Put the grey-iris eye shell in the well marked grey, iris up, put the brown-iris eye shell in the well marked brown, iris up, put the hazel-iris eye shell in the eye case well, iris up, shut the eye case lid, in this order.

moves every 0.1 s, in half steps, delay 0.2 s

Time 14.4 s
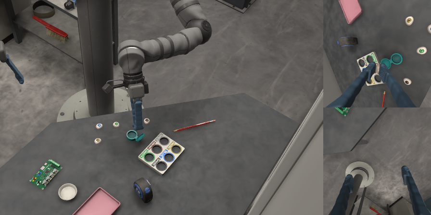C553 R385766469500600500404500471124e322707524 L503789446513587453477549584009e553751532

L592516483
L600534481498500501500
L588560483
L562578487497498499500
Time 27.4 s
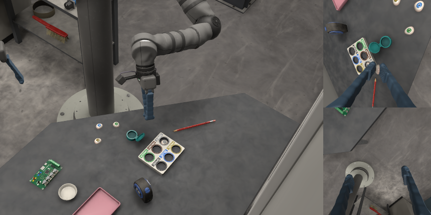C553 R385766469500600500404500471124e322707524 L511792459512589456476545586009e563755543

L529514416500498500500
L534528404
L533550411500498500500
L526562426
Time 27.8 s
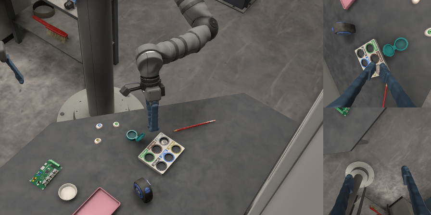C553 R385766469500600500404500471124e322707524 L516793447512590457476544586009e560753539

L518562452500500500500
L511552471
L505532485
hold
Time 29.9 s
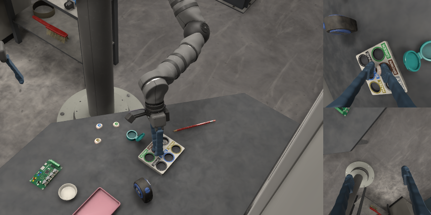C553 R385766469500600500404500471124e322707524 L520807434512590458475544586015e552755534

L497496511480500493500
L496496516480502493500
L494494517
L494496517
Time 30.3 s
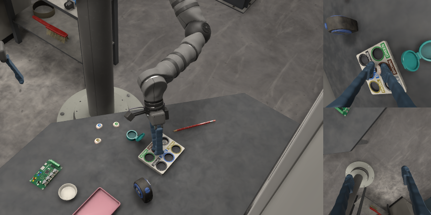C553 R385766469500600500404500470124e322707524 L520807435514587452476550583015e553756536

L495494519498500501506
L495494519
L495492519
hold
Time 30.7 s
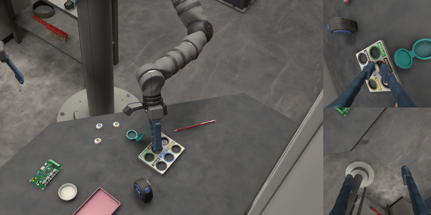C553 R385766469500600500404500471124e322707524 L519806438515585449477553581015e556758540

hold
L501498502
hold
hold
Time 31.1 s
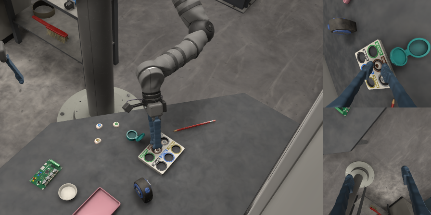C553 R385766469500600500404500471124e322707524 L518805440514585449476553581021e557758541

hold
L500500500
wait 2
L500484500503496501500
L498464501506490503503
L489432502512482509500
L475414505517474513505
L446416506521468516500
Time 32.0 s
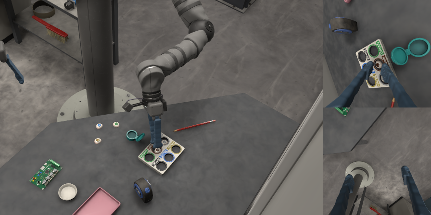C553 R385766469500600500404500471124e322707524 L519803440515585450475552581021e557758540

L417434509524464516500
L403462508523468515500
L406482509519474512503
L413494509515478510500
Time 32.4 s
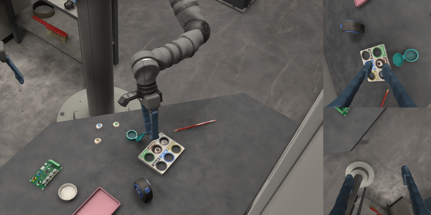C553 R385766469500600500404500471124e322707524 L512790441514591461458541581026e550752531

L417498509514480508500
L416500507514480508500
L418500506512480509500
L416500507512482509500
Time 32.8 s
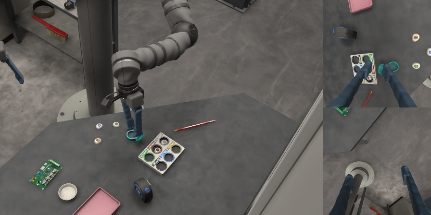C553 R385766469500600500404500471124e322707524 L497788442513595472444530577029e538749523

L415502508513480511504
L402512511517476513500
L395526511521470516500
L404554510522466517500
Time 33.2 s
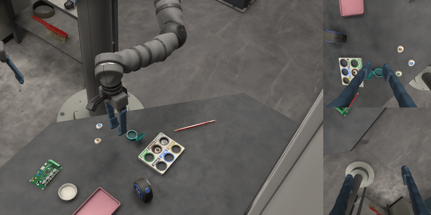C553 R385766469500600500404500471124e322707524 L483788443511598481434522572029e527746518

L429576509522466517500
L462580506517472513500
L483570503511480510500
L494544501506488506500
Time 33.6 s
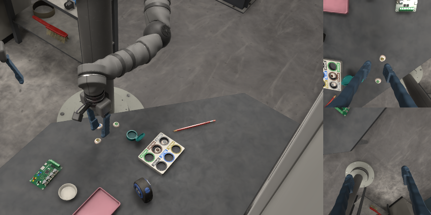C553 R385766469500600500404500471124e322707524 L468795445505600494421507561033e513744515

hold
hold
hold
hold
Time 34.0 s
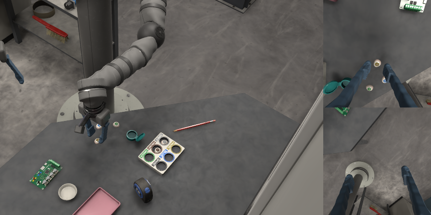C553 R385766469500600500404500470124e322707524 L466804446501600500416500554033e509745516

L499516498
L499530498498500501497
L495540503500502500500
L490536506500506500495
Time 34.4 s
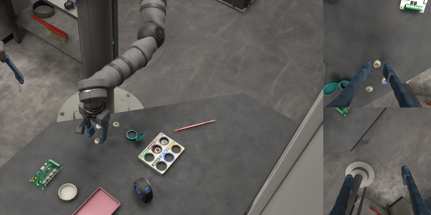C553 R385766469500600500404500471124e322707524 L465805445500600500416500554033e509746516

L480524514500520500500
L474514520500532500500
L471504526498544501500
L470504532500548500500
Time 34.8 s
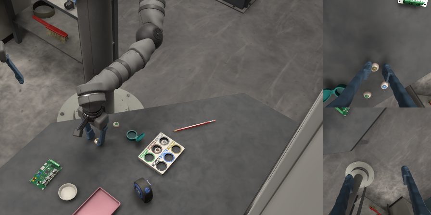C553 R385766469500600500404500471124e322707524 L464810447500600500419500558028e508748517

L470502536500550500500
L470502541500550500500
L472502547500550500500
L472500551500548500500
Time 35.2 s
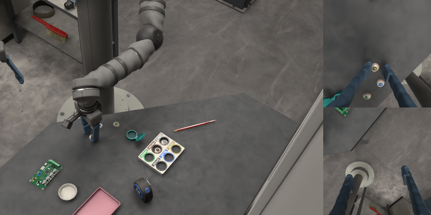C553 R385766469500600500404500471124e322707524 L459811452500600500437500578028e508751519

L475502556502546499500
L477502560503542501500
L481502558503534501500
L485502550503526501500
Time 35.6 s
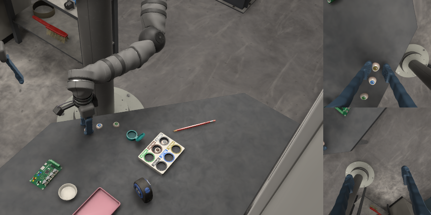C553 R385766469500600500404500471124e322707524 L454811460500600499460501592028e510755521

L491500533502516499500
hold
hold
hold
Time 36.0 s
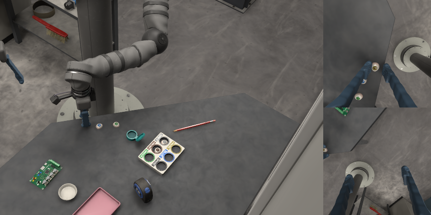C553 R385766469500600500404500471124e322707524 L452811468500600499474501597028e513758523

hold
L501502497
L500504496498500501500
L500504500495500499500
L498506508487500498500
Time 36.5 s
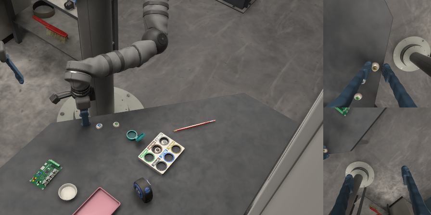C553 R385766469500600500404500471124e322707524 L452811468500600500475500597028e513758523

L495506515475500494500e518530522
L496506516463500492500e523540531
L496508514455500487500
L497508511451500487500
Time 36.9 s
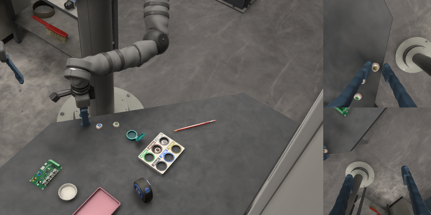C553 R385766469500600500404500470124e322707524 L452811468502600494475507597028e515760525

L499508503451500487500
L500508496453500488500
L501508495464500491500
L501504495475500494500
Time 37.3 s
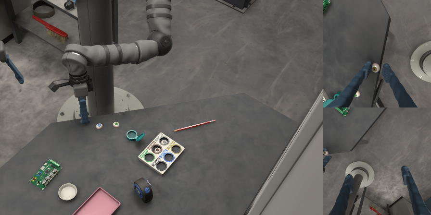C553 R385766469500600500404500471124e322707524 L451812470509594468476534591028e518766530

hold
hold
hold
L498500501500500500492
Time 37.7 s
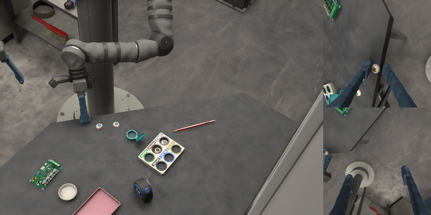C553 R385766469500600500404500471124e322707524 L451813469513587452478550584028e520769532

hold
hold
hold
hold
hold
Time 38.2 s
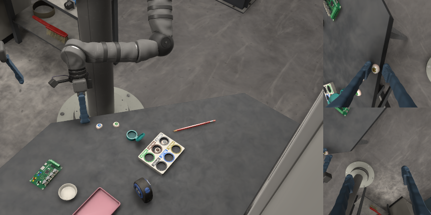C553 R385766469500600500404500471124e322707524 L451813470513587452478550584028e519769532

hold
L502496499508500502500
L502488499514500504500
L501484497515500505500
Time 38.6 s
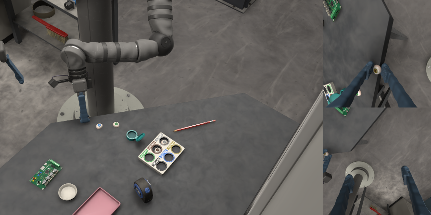C553 R385766469500600500404500471124e322707524 L451813470513587452478550584020e519769532

L501484497511500503500
L501488497
hold
hold
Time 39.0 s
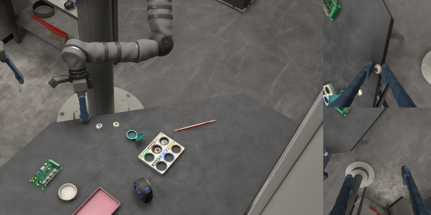C553 R385766469500600500404500471124e322707524 L451811469511590458477544587020e519768531

hold
L500500500500500500488
hold
hold
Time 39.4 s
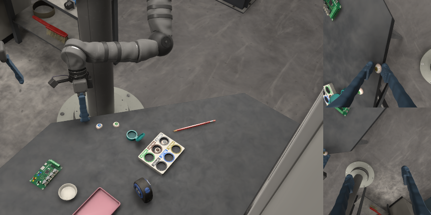C553 R385766469500600500404500471124e322707524 L452810469511590459477543587020e519767531

hold
hold
hold
hold
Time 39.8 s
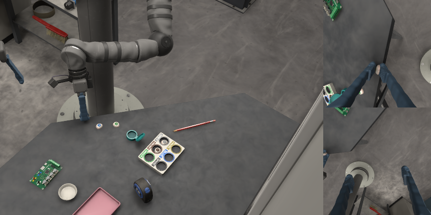C553 R385766469500600500404500471124e322707524 L451810469511590459477543587008e519767531

L501494497
L502490492
L504482484497500499500
L506480478495500499500
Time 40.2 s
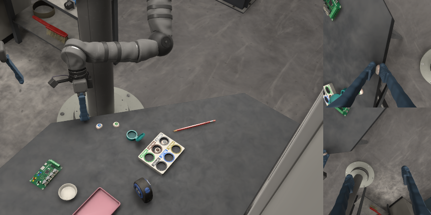C553 R385766469500600500404500471124e322707524 L451810469511590459477543587009e519767531

L507478473492500498500
L506480475492500498500
L505484481
hold
